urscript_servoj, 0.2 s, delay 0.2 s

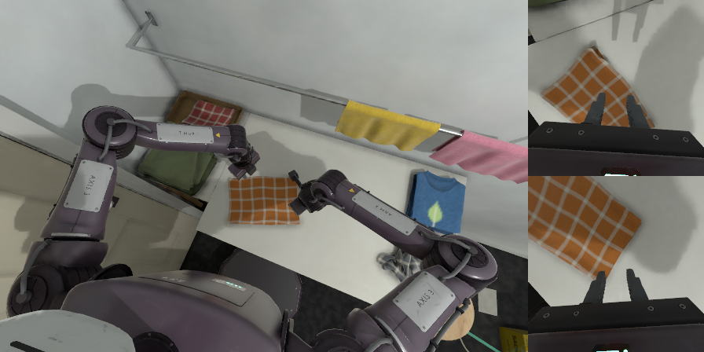R joints 65 48 -96 107 -58 -24 90, 415 -142 123, 13 15 -98, 78 -63 1, 34. L joints 90 14 -126 83 -55 3 40, 487 79 124, 2 2 -100, 86 -51 1, 34. Torso joints 885. Base. Camera 215 -129 988, 29 16 -94, 23 -97 -9
servoj([1.1266, 0.8391, -1.6693, 1.8707, -1.0179, -0.4231, 1.5647]) # right
rq_move(177) # right
servoj([1.5728, 0.2359, -2.2035, 1.4444, -0.9524, 0.0467, 0.7003]) # left
rq_move(176) # left
set_torso([0.885])
set_base([0.000, 0.000, 0.0000])

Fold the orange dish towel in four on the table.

servoj([1.1080, 0.8941, -1.6806, 1.9999, -1.0131, -0.5350, 1.8321]) # right
servoj([1.5961, 0.0929, -2.2210, 1.3776, -0.9563, 0.0798, 0.5398]) # left
set_base([0.000, 0.000, 0.0002])
